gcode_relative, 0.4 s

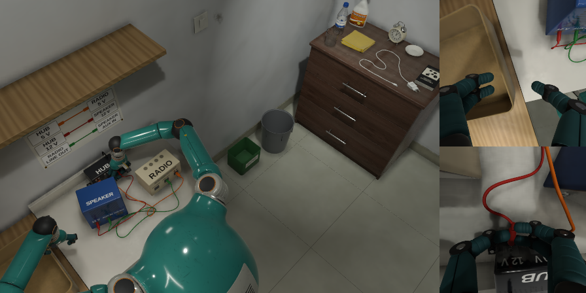R 601 -187 35, 9 12 -99, 8 99 13, 4, tips 0 -12 128, 12 10 130, -12 9 130. L 455 233 202, 21 -1 -98, -52 -85 -11, 60, tips 0 39 137, 12 -38 139, -12 -38 138. Base. Camera -362 333 1553, 35 -49 -80, -81 -58 0

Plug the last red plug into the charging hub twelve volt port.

T1 G91 G1 X10.1 Y-1.6 Z0.2 A0.0 B0.0 C0.0 S0.2
T2 G91 G1 X0.0 Y0.0 Z0.0 A0.0 B0.0 C0.0 S59.7
